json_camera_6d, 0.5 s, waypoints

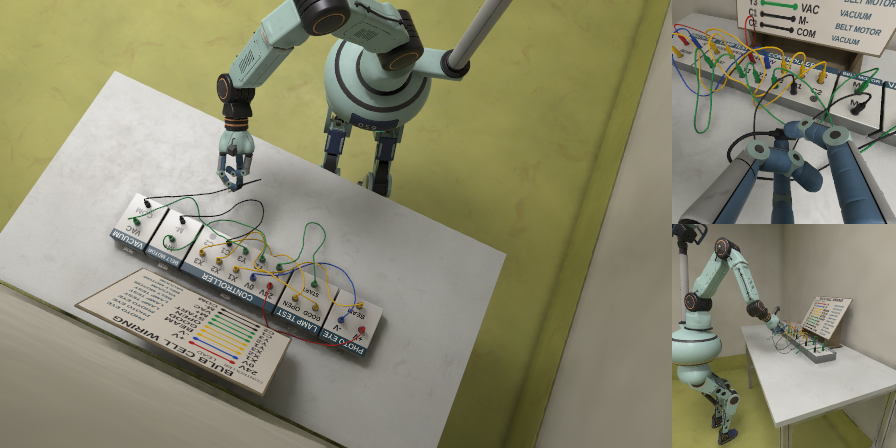R -259 -101 1463, -5 94 35, -89 -20 42, 17, tips 0 27 100, 11 2 142, -11 3 143. Base. Camera 1531, 11 -30 -95
{"arm": {"position": [-0.259, -0.101, 1.463], "rotation": [-0.461, 0.287, -0.840, -0.886, -0.198, 0.419], "gripper": 0.017, "thumb": [0.000, 0.027, 0.100], "index": [0.011, 0.002, 0.142], "middle": [-0.011, 0.003, 0.143]}, "base": [0.000, 0.000, 0.000]}

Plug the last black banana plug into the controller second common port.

{"arm": {"position": [-0.274, -0.092, 1.459], "rotation": [-0.750, 0.115, -0.651, -0.651, -0.302, 0.696], "gripper": 0.002, "thumb": [0.000, 0.027, 0.100], "index": [-0.003, 0.000, 0.135], "middle": [0.003, 0.000, 0.135]}, "base": [0.000, 0.000, 0.000]}
